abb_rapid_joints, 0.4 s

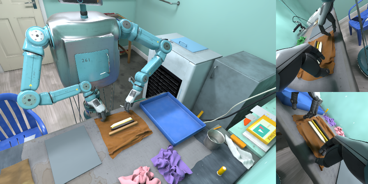R joints 39 29 -98 122 -9 -82 83, 284 -36 24, 5 1 -100, 95 31 5, 21, tips 15 29 125, 21 65 125, 4 65 126. L joints 54 61 -96 123 35 -33 20, 314 157 48, 0 0 -100, -50 87 0, 36, tips 15 -21 125, 22 -72 125, 4 -72 125. Torso joints 378. Base. Camera 945 -253 814, -62 46 -64, 53 84 9
T_ROB_R: MoveAbsJ [39.0,29.1,-98.2,121.5,-9.1,-81.9,82.9], vmax, fine, tool0;
T_ROB_R: g_MoveTo 20.7;
T_ROB_R: Set_thumb [15.4,29.3,124.6];
T_ROB_R: Set_index [21.0,64.8,125.4];
T_ROB_R: Set_middle [4.0,65.1,125.5];
T_ROB_L: MoveAbsJ [53.8,60.6,-96.2,123.1,35.2,-32.6,20.5], vmax, fine, tool0;
T_ROB_L: g_MoveTo 36.3;
T_ROB_L: Set_thumb [14.6,-20.9,124.6];
T_ROB_L: Set_index [21.6,-72.3,125.2];
T_ROB_L: Set_middle [3.9,-72.2,125.2];
Set_torso [377.7];
Set_base [0.0,0.0,0.0];

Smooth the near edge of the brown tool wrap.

T_ROB_R: MoveAbsJ [38.8,30.0,-98.3,122.5,-9.4,-82.0,82.9], vmax, fine, tool0;
T_ROB_R: g_MoveTo 33.5;
T_ROB_R: Set_thumb [15.4,22.2,124.4];
T_ROB_R: Set_index [21.0,71.0,125.3];
T_ROB_R: Set_middle [4.0,70.8,125.5];
T_ROB_L: g_MoveTo 36.2;
T_ROB_L: Set_thumb [14.8,-20.9,124.7];
T_ROB_L: Set_index [21.7,-72.4,125.2];
T_ROB_L: Set_middle [3.9,-72.3,125.1];
Set_base [-0.2,0.0,0.0];
